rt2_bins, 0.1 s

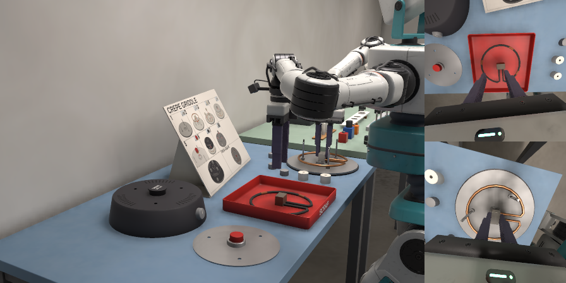R 365 -132 45, 0 0 -100, -98 -19 0, 23. L 292 323 138, 0 0 -100, 25 -97 0, 52. Base. Camera -293 1393 502, 59 -77 -25, -79 -61 0

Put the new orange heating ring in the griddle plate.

0 128 128 125 128 128 128 255 128 128 128 128 128 128 151 128 128 128
